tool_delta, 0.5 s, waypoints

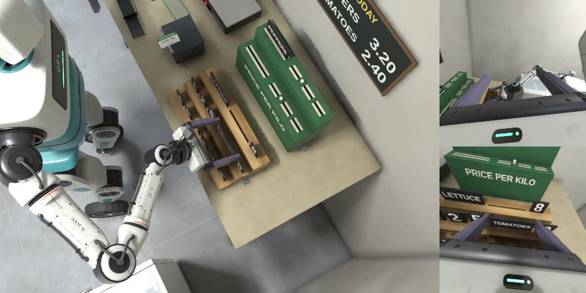R 36 1233 365, 72 58 38, 47 0 -88, 123. L -199 796 558, 42 20 -88, -81 -35 -47, 128. Base. Camera 1312, 1 96 27, 100 -2 0

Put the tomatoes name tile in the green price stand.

R500500500501501500485 L500499500 B500500500
